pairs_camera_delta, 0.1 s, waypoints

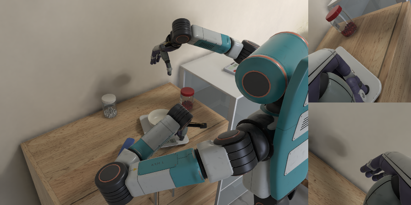R 28 -152 1310, 1 81 58, -60 -46 65, 93, tips 15 -10 122, 21 103 119, 4 105 123, -13 105 119, -28 101 98. L 108 144 1244, 0 81 58, -6 58 -81, 0, tips 22 -45 80, 18 -49 119, 6 -37 88, -8 -32 78, -19 -32 71. Camera 1670, -1 -81 -58

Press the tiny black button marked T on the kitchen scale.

R: position x=-1 y=+0 z=+0 | L: position x=-7 y=-68 z=-52 rotation rx=-0.2 ry=+0.2 rz=+0.1 thumb thumb_x=+0 thumb_y=+0 thumb_z=+0 index index_x=+0 index_y=+0 index_z=+0 middle middle_x=+1 middle_y=+0 middle_z=+0 ring ring_x=+0 ring_y=+0 ring_z=+0 little little_x=+0 little_y=+0 little_z=+0
